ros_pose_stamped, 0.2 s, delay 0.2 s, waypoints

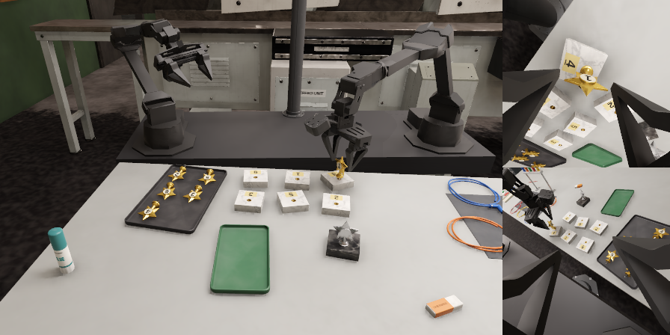R 248 -312 255, 62 56 -55, 63 -77 -8, 66. L 367 58 71, 1 -1 -100, 90 43 1, 66. Camera 1206 -180 526, -87 0 -49, 1 100 0
right_pose: {position: {x: 0.2476, y: -0.3124, z: 0.2547}, orientation: {x: -0.837, y: -0.276, z: -0.432, w: 0.191}}
right_gripper: {position: 0.0660}
left_pose: {position: {x: 0.3665, y: 0.0579, z: 0.0709}, orientation: {x: 0.535, y: 0.845, z: -0.002, w: 0.007}}
left_gripper: {position: 0.0656}

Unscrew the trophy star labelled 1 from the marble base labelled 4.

right_pose: {position: {x: 0.2477, y: -0.3121, z: 0.2550}, orientation: {x: -0.837, y: -0.277, z: -0.432, w: 0.191}}
left_pose: {position: {x: 0.3665, y: 0.0578, z: 0.0706}, orientation: {x: 0.535, y: 0.845, z: -0.002, w: 0.007}}
left_gripper: {position: 0.0387}
